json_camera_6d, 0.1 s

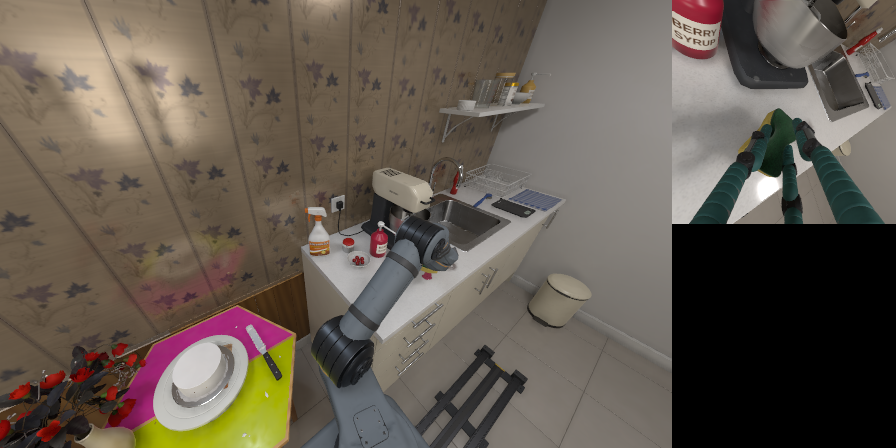R 412 146 969, 30 16 94, 25 -96 9, 38. Base. Camera 1667, 0 -84 -54
{"arm": {"position": [0.412, 0.146, 0.969], "rotation": [-0.922, -0.208, 0.327, 0.249, -0.965, 0.088], "gripper": 0.038}, "base": [0.000, 0.000, 0.000]}

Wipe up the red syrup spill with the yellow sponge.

{"arm": {"position": [0.413, 0.147, 0.970], "rotation": [-0.922, -0.209, 0.326, 0.250, -0.964, 0.089], "gripper": 0.037}, "base": [0.000, 0.000, 0.000]}
